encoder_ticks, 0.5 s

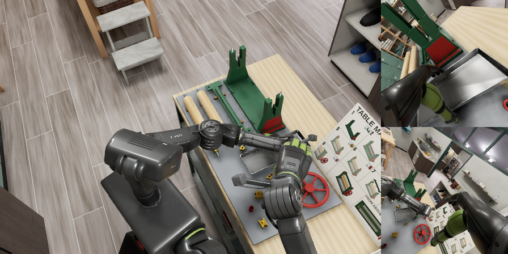R joints 134 68 -72 120 -73 80 -146, 349 -198 474, 29 17 -94, 81 47 34, 96, tips 15 -12 123, 21 106 124, 4 106 125, -13 107 122, -28 104 102. L joints 78 -15 -91 36 52 -104 126, 571 -4 33, 0 0 -100, -25 -97 0, 96, tips 15 18 120, 21 -112 121, 4 -113 122, -13 -113 118, -28 -109 99. Torso joints 460. Base. Camera -44 -434 1310, 28 50 -82, 78 -61 -11
3574,2820,1225,3415,1218,2958,390,96,15,-12,123,21,106,124,4,106,125,-13,107,122,-28,104,102,2933,1875,1013,2458,2635,861,3478,96,15,18,120,21,-112,121,4,-113,122,-13,-113,118,-28,-109,99,460,0,0,2048

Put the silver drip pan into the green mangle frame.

3574,2820,1225,3415,1218,2958,390,96,15,-12,123,21,106,124,4,106,125,-13,107,122,-28,104,102,2933,1879,1014,2465,2634,860,3480,95,15,7,125,21,-101,126,4,-101,126,-13,-101,122,-28,-96,107,460,0,0,2048
